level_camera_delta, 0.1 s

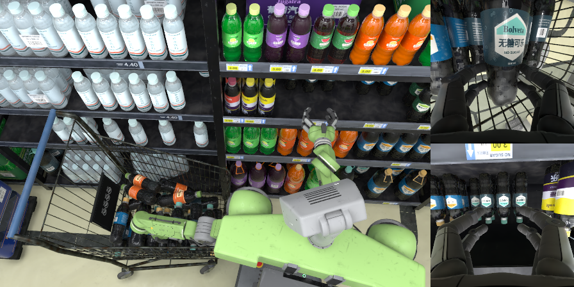R 333 1244 773, 7 25 97, -100 0 8, 60, tips 18 -38 146, 18 38 146, -18 37 146, -18 -37 146. L -290 1748 426, 40 92 -4, 91 -40 -6, 55, tips 19 36 146, 18 -35 146, -18 -35 146, -18 36 146. Base. Camera 2432, -5 88 47, 100 5 0

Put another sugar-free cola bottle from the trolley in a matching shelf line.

R500500500500500500499t500500500i500500500m500500500r500499500 L492466501501500499485t500465488i500550476m500550476r500449478 B500500500
